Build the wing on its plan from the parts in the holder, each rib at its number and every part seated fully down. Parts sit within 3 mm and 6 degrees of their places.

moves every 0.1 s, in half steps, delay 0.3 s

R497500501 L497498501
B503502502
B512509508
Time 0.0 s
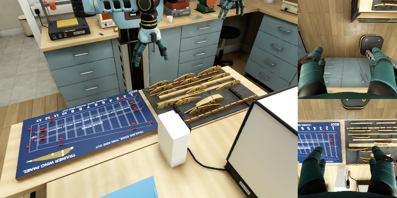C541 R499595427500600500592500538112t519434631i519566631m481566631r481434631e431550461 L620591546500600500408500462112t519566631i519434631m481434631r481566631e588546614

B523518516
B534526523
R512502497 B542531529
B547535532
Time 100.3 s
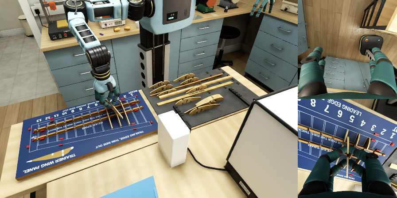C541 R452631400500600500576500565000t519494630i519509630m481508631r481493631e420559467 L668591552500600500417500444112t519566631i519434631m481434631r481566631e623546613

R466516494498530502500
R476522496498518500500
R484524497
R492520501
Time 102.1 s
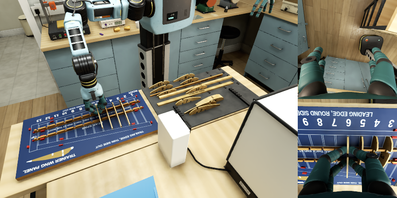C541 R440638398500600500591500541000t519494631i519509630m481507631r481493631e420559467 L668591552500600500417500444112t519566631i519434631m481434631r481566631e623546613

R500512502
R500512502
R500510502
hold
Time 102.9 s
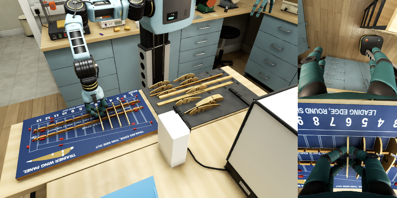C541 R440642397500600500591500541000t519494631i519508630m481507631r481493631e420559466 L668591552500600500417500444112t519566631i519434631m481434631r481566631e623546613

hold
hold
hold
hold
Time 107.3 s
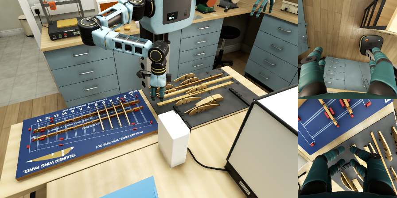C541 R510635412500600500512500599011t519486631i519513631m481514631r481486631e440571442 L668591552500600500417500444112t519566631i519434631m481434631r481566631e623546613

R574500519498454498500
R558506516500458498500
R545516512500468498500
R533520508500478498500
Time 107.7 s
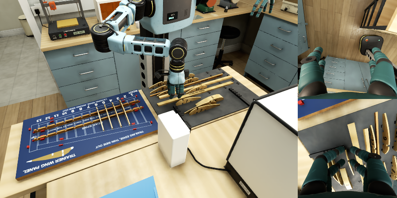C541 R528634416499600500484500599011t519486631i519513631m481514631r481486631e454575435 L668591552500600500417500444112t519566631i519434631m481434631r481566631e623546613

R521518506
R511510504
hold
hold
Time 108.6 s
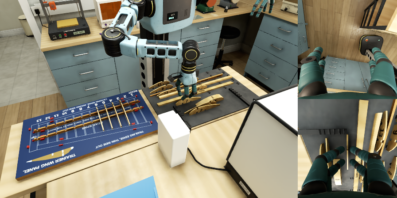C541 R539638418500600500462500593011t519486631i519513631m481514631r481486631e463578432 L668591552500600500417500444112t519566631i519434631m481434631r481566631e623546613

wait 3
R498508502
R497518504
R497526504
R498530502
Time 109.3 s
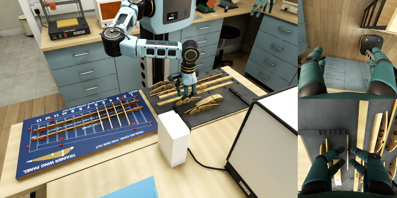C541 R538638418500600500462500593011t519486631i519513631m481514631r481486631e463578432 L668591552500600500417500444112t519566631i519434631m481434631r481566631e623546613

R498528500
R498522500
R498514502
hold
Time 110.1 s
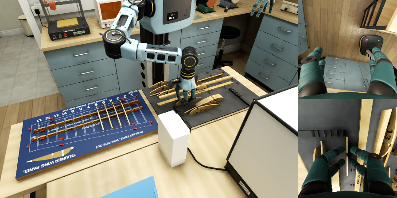C541 R538645418500600500462500593011t519486631i519513631m481514631r481486631e464580433 L668591552500600500417500444112t519566631i519434631m481434631r481566631e623546613

Rt500505500i500496500r500505500
Rt500505500i500495500m500495500r500505500
Rt500505500i500494500m500495500r500505500
Rt500502499i500496499m500496499r500504499
Rt500506496i500489494m500489494r500511494
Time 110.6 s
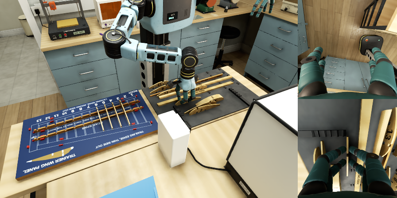C541 R538645418500600500462500593003t519491631i519510631m481510631r481490631e464580433 L668591552500600500417500444112t519566631i519434631m481434631r481566631e623546613

Rt500511494i500482490m500483490r500517490
Rt500512493i500481489m500481489r500519489
R498492502i500482490m500482490r500518490
R498484502
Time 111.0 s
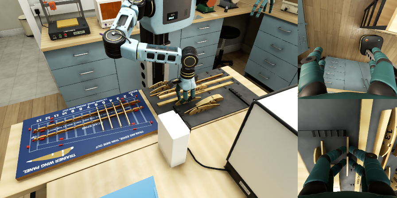C541 R538645418500600500462500593000t519493631i519508631m481508631r481492631e464580433 L668591552500600500417500444112t519566631i519434631m481434631r481566631e623546613

R498470502t500511495
R498460500
R498450500500498500500
R494448501500500500500
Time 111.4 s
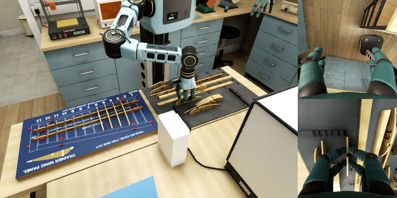C541 R538644418500600500462500593000t519493630i519508631m481507631r481493631e463580433 L668591552500600500417500444112t519566631i519434631m481434631r481566631e623546613

R480450497500510500500
R459458493500522500500
R431472486500534500500
R410486481500540500500
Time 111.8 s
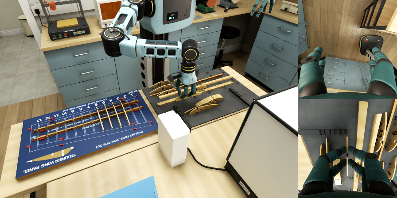C541 R538636418500600500462500592000t519493630i519508631m481507631r481493631e463577432 L668591552500600500417500444112t519566631i519434631m481434631r481566631e623546613

R393496476500544500500
R383500474502546502500
R377500473502546502500
R374500475502548502500
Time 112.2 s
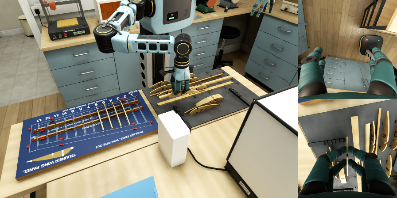C541 R529631416501600499478501598000t519493630i519508631m481507631r481493631e454574435 L668591552499600500417500444112t519566631i519434631m481434631r481566631e623546613

R374500475500546500500
R374498475500546500500
R375498473500546502500
R377498473500546502500
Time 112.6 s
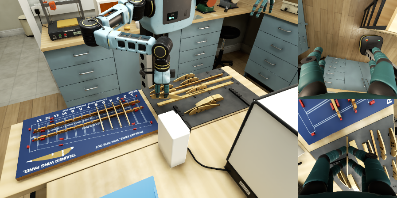C541 R509631411500600500505500600000t519493630i519508631m481507631r481493631e439570443 L668591552500600500417500444112t519566631i519434631m481434631r481566631e623546613

R377500473500546502500
R377500473500546500500
R375500473500548502500e465482549
R374498475500546502500
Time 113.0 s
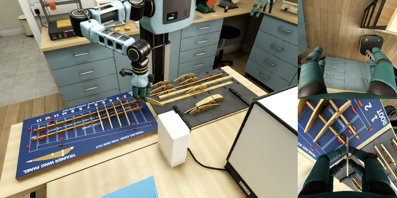C541 R487631406500600500533500595000t519493630i519508631m481507631r481493631e428564454 L668591552500600500417500444112t519566631i519434631m481434631r481566631e623546613

R376498475500546502500
R378498475500546500500
R384500476500546500500
R394500478500546502500
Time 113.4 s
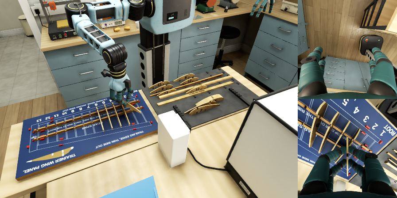C541 R466631402500600500557500582000t519493630i519508631m481507631r481493631e422560462 L668591552500600500417500444112t519566631i519434631m481434631r481566631e623546613

R408500480500546502500
R424500483500546502500
R439506488498540502500
R453516492498530502500
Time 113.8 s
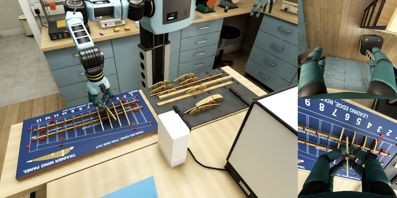C541 R446631397500600501577499563000t519493630i519507631m481507631r481493631e420558467 L668591552500600500417500444112t519566631i519434631m481434631r481566631e623546613

R468522495500518502500
R480524499
R490520498
R496514501
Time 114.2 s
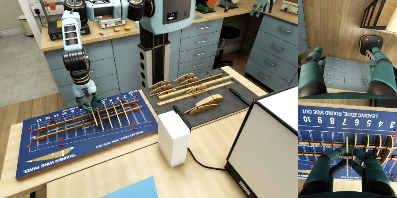C541 R435632394500600500590500543000t519493630i519507631m481507631r481493631e420558467 L668591552500600500417500444112t519566631i519434631m481434631r481566631e623546613

hold
hold
hold
hold
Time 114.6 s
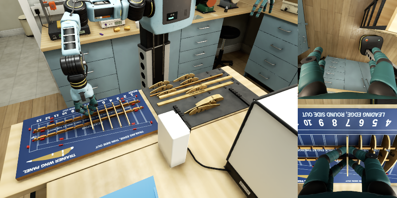C541 R432636394499600501592500539000t519493630i519507631m481507631r481493631e420558466 L668591552500600500417500444112t519566631i519434631m481434631r481566631e623546613

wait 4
R502498502
hold
hold
hold
R500500502
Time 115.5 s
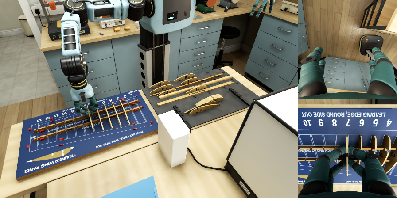C541 R432636394499600501592500540000t519493630i519507631m481507631r481493631e420558466 L668591552500600500417500444112t519566631i519434631m481434631r481566631e623546613

R500504502496500497500
R500508502494502497500
R499512504
R500512502
R500512502
R500512500
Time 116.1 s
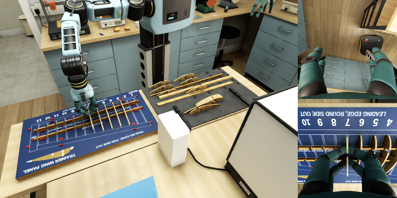C541 R432637394500600499592500539000t519493630i519507631m481507631r481493631e420558466 L668591552500600500417500444112t519566631i519434631m481434631r481566631e623546613

R500514502
R500514502
R500512502
R500510502
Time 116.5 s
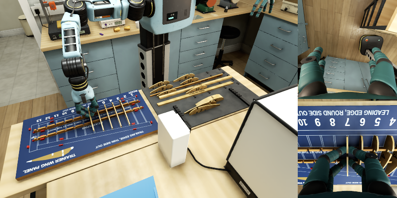C541 R432639394501600498592500539000t519493630i519507631m481507631r481493631e420558466 L668591552500600500417500444112t519566631i519434631m481434631r481566631e623546613

R500506502
R500504502
hold
hold
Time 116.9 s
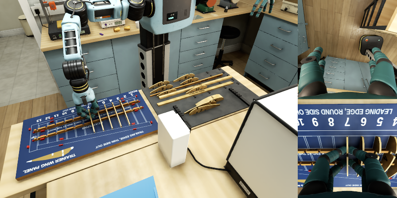C541 R432642394501600498592500539000t519493630i519507631m481507631r481493631e420559465 L668591552500600500417500444112t519566631i519434631m481434631r481566631e623546613

R498500500
Rt500510496i500483491m500482490r500518490
hold
R500500502
hold
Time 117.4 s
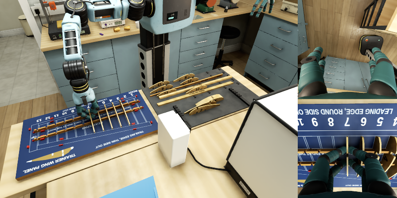C541 R432642394500600498592500539000t519493630i519507630m481507630r481493631e420559465 L668591552500600500417500444112t519566631i519434631m481434631r481566631e623546613

hold
hold
hold
hold
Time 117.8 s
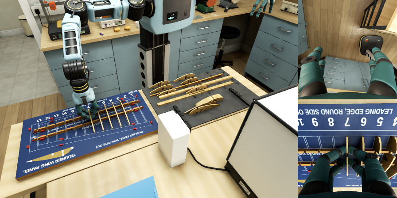C541 R432642394500600498592500539000t519493630i519508630m481507631r481493631e420559465 L668591552500600500417500444112t519566631i519434631m481434631r481566631e623546613

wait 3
Rt500509496i500487493m500485492r500515492
Rt500503499i500495498m500494498r500506498
Rt500499500i500501500m500501500r500499500
Rt500497500i500503500m500503500r500497500
Rt500496500i500504500m500504500r500496500
hold
Rr500497500
Rt500498500i500502500m500502500
Rr500498500
hold
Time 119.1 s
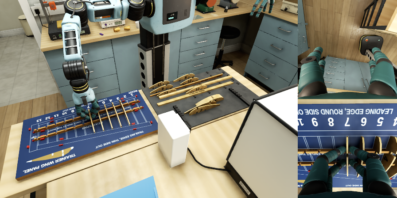C541 R432642394500600498592500539007t519489631i519511631m481511631r481489631e420559465 L668591552500600500417500444112t519566631i519434631m481434631r481566631e623546613

R500498502m500501500
R500494502
R500490502
R500480502
R500470502t500499500
R500464502
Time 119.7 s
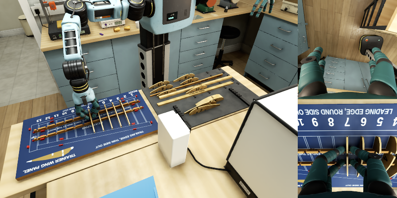C541 R432641394500600498592500539010t519487631i519513631m481514631r481486631e420559466 L668591552500600500417500444112t519566631i519434631m481434631r481566631e623546613

R502466502500498500500
R515476509500490500500
R533486520500480500500
R561494533500470500500
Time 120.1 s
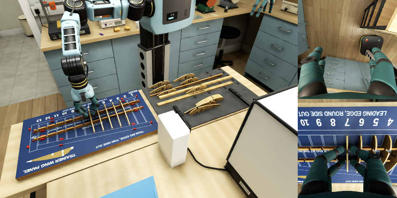C541 R432636394500600498592500539011t519486631i519513631m481514631r481486631e420557467 L668591552500600500417500444112t519566631i519434631m481434631r481566631e623546613

R584498545502462500500
R600500554502460500500
R610500559502458500500
R617500565500456498500e500504500
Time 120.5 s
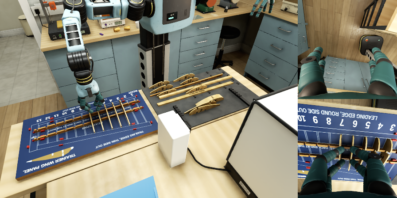C541 R439634398500600498587501550011t519486631i519513631m481514631r481486631e419556469 L667591552500600500417500444112t519566631i519434631m481434631r481566631e623546613

R618500567502456498500
R618500569502456498500
R616500570502456498500
R615500572500456498500
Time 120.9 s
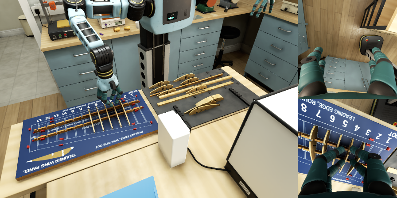C541 R460634409500600499569501572011t519486631i519513631m481514631r481486631e419556470 L668591552500600500417500444112t519566631i519434631m481434631r481566631e623546613

R615498572500458498500
R615500572502458500500
R613500574502458500500
R613500574502456500500
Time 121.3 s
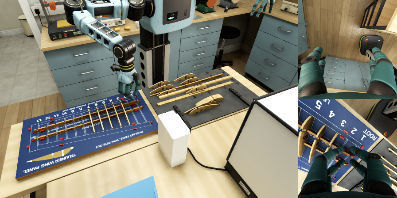C541 R478634419500600499551501586011t519486631i519513631m481514631r481486631e420557466 L668591552500600500417500444112t519566631i519434631m481434631r481566631e623546613

R613500576500456498500
R612500578500456498500
R612500580500456498500e580554424
R610498580502458498500e596554425
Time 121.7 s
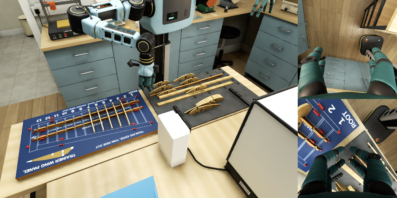C541 R498634432500600499528501596011t519486631i519513631m481514631r481486631e426563457 L668591552500600500417500444112t519566631i519434631m481434631r481566631e623546613

R610498580502458500500e612550426
R610498582500458500500e625552434
R608500583500456500500
R602500580500456498500
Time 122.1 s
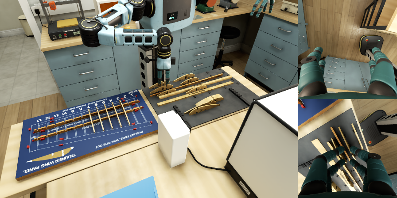C541 R517634445500600500502500600011t519486631i519513631m481514631r481486631e439572444 L668591552500600500417500444112t519566631i519434631m481434631r481566631e623546613

R593500575500458498500
R580498564500464498500
R568498556500472498500
R551508545500482498500
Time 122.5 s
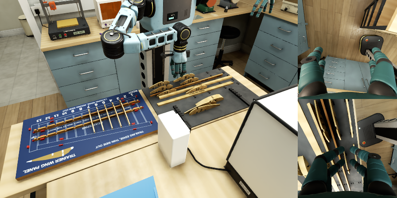C541 R536634459499600500477500597011t519486631i519513631m481514631r481486631e461581434 L668591552500600500417500444112t519566631i519434631m481434631r481566631e623546613

R539518535
R524522524
R515518517
hold
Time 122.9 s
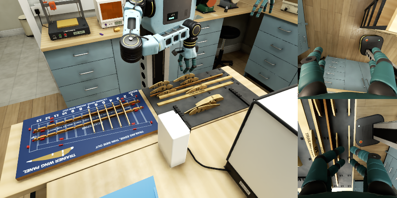C541 R548635468499600500462500592011t519486631i519513631m481514631r481486631e479585432 L668591552500600500417500444112t519566631i519434631m481434631r481566631e623546613

R504504503500500500500
R500500500
hold
hold
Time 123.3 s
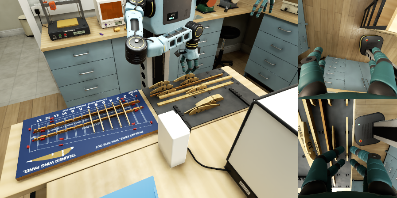C541 R551638471500600500461500592011t519486631i519513631m481514631r481486631e484588433 L668591552500600500417500444112t519566631i519434631m481434631r481566631e623546613

hold
hold
R494500499
hold
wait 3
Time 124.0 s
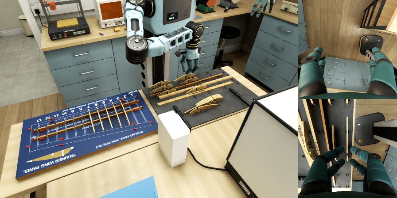C541 R551638470499600500461500592011t519486631i519513631m481514631r481486631e485588433 L668591552500600500417500444112t519566631i519434631m481434631r481566631e623546613

R498508502
R498516502
R498526502
R498530502
R498530502
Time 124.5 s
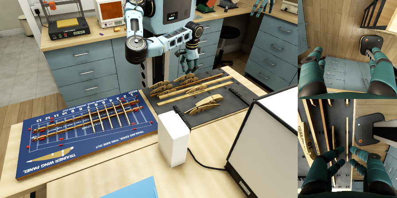C541 R551638470500600500461500592011t519486631i519513631m481514631r481486631e484588433 L668591552500600500417500444112t519566631i519434631m481434631r481566631e623546613

R498524500
hold
hold
hold
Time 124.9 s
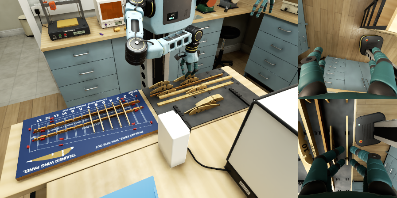C541 R551644471499600500461500592011t519486631i519513631m481514631r481486631e484590434 L668591552500600500417500444112t519566631i519434631m481434631r481566631e623546613

hold
Rt500504500i500496500m500495500r500505500
hold
Rt500504500i500496500r500505500
Rt500504500i500496500m500495500r500505500
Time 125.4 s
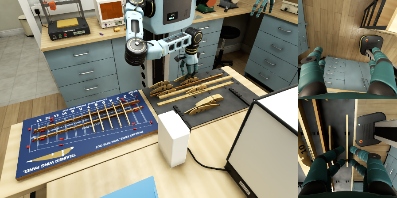C541 R551645470499600500461500592011t519486631i519513631m481514631r481486631e484590434 L668591552500600500417500444112t519566631i519434631m481434631r481566631e623546613

Rt500504500i500496500m500495500r500505500
Rt500504500i500496500m500499500r500501500
Rt500502499i500496498m500495497r500506497
Rt500506496i500488494m500487493r500513493
Rt500511494i500482490m500480489r500519489
